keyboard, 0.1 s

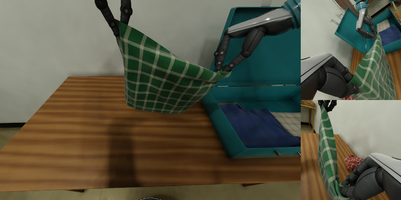R 200 149 275, -27 94 -20, -59 0 80, 0, tips 15 35 125, 21 49 125, 4 49 125. L -71 61 289, 2 100 7, -82 6 -57, 0, tips 13 -39 125, 21 -50 125, 4 -49 125. Base. Head 0 46. Camera 478, 0 72 70, 100 0 0

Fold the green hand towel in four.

R> a3 f6 s1 k1 j1 L> a1 r8 w1 i3 e2 j1
